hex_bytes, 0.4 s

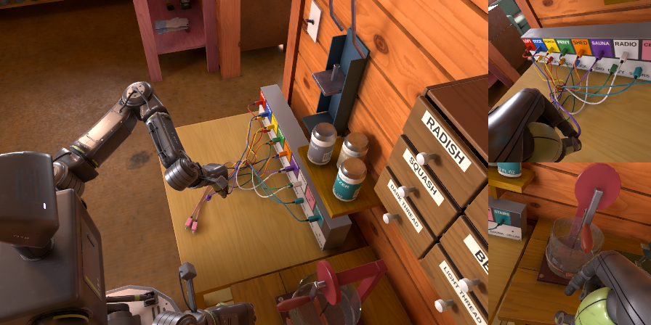R -10 870 276, -2 93 37, 100 0 5, 12, tips 15 28 125, 15 65 125, 6 44 74, -10 41 66, -22 39 59. L -49 961 650, 23 97 -10, -39 0 -92, 0, tips 15 -42 125, 16 -53 126, 6 -45 63, -10 -43 56, -22 -42 51. Base. Camera 1125, 1 78 62, 100 -1 0

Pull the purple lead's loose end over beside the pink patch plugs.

7FA8027FF800800800E058008008008008008008008008008008008008008008008347E09FE8507EE6CDFFF800800800800800800800800800800800800800800800800800800
